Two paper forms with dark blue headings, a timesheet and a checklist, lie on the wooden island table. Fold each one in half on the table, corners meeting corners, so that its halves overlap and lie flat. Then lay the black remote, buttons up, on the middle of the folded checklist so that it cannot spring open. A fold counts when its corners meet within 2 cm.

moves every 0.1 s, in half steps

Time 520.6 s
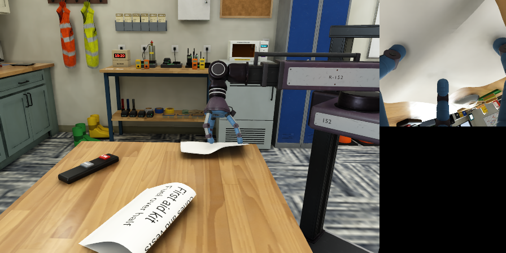C518 R523586472495585448526450417094t500437647i570540646m482511646e550533501

hold
hold
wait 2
R500508500e500508500
R500518500e500520500
R500526500e500526500
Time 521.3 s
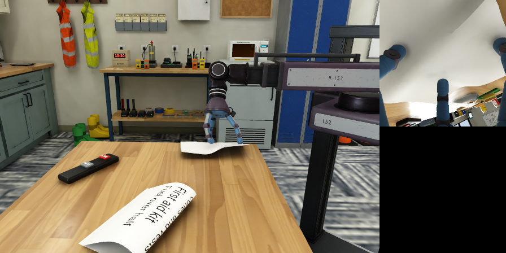C518 R523587472495585447526450417094t500437647i570540646m482511646e550534502

R500520500e500522500
hold
hold
hold
R500500500
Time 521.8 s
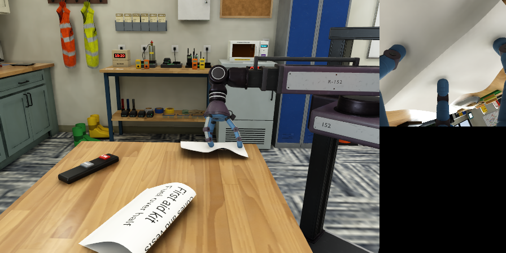C518 R523589472495585447526450417094t500437647i570540646m482511646e550537502

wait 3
R501488503488500501500
R502476505478500502500
R501476507478500502500
hold
hold
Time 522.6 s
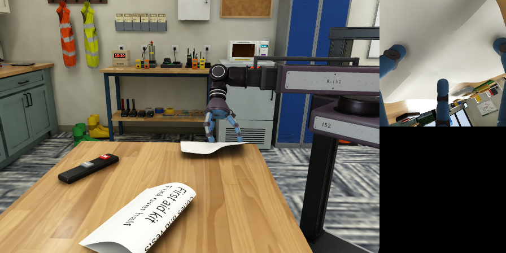C518 R523586473494579439527442423094t500437647i570540646m482511646e551537506

hold
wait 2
R498510499e498510499
R498522499e500522500
R500528500e500530500
R500522500e500522500
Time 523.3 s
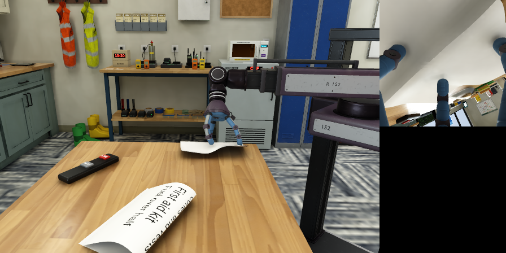C518 R523588473494579439527442423094t500437647i570540646m482511646e551540507

hold
hold
hold
hold
R501488503491500500500
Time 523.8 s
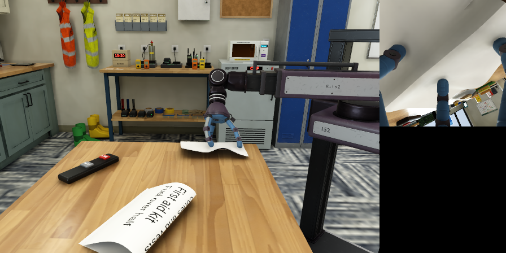C518 R523590473494579439527442423094t500437647i570540646m482511646e551541507

R502478505482500500500
R502478505484500501500
hold
hold
hold
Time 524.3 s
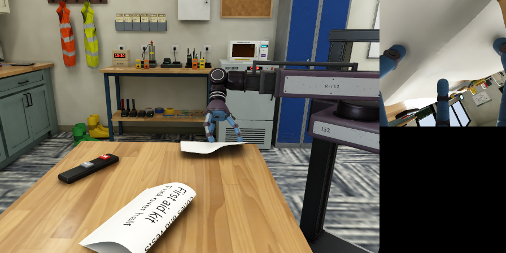C518 R523586473494573432527436428094t500437647i570540646m482511646e551541510

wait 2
R498508499e497508501
R498518499e499520502
R500524500e499526502
R500518500e500520500
Re500510500
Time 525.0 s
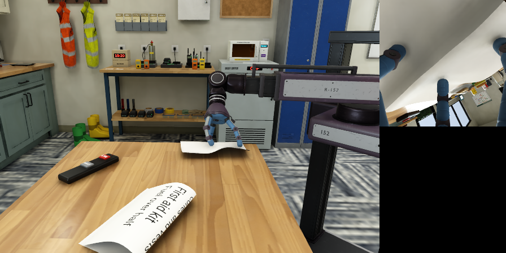C518 R523590473494573432527436428094t500437647i570540646m482511646e551545510

hold
hold
hold
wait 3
R501486503488500501500
R500474504481500501500
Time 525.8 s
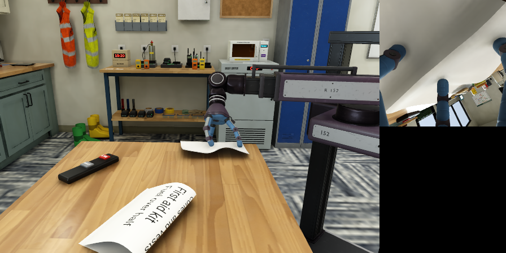C518 R523589473494572431527435429094t500437647i570540646m482511646e551545511

R500474504481500501500
hold
hold
hold
hold
hold
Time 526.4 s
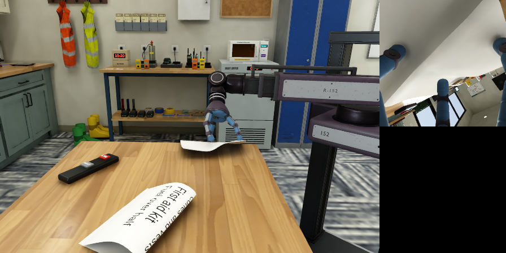C518 R523586474493566426527429435094t500437647i570540646m482511646e551545514

R500508500e500508500
R500520500e500520500
R500530500e500530500
R500526500e500526500
hold
